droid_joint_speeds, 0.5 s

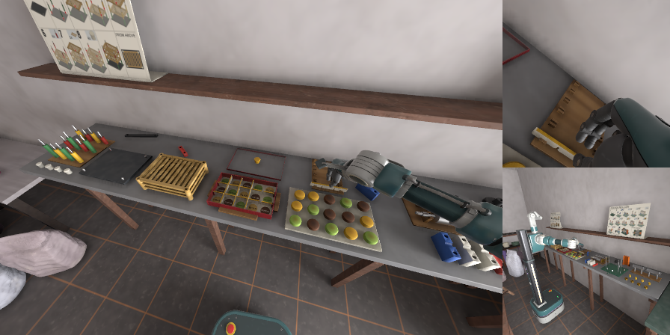R joints 74 61 -84 110 44 -64 64, 577 -229 50, 5 -1 -100, 99 -10 5, 12, tips 15 33 124, 24 61 125, 7 61 125, -10 40 66, -21 39 59. Torso joints 639. Base. Head 9 46. Camera 133 7 542, 69 11 -72, 15 -99 0

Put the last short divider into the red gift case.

[-0.03, 0.00, -0.01, -0.01, -0.03, 0.02, 0.02, 0.87, 0.000, 0.000, 0.000, 0.000, 0.000, 0.000, 0.000, 0.000, 0.000, 0.000, 0.000, 0.000, 0.000, 0.000, 0.000, 0.000, 0.000, 0.000, 0.000, 0.00, 0.00]
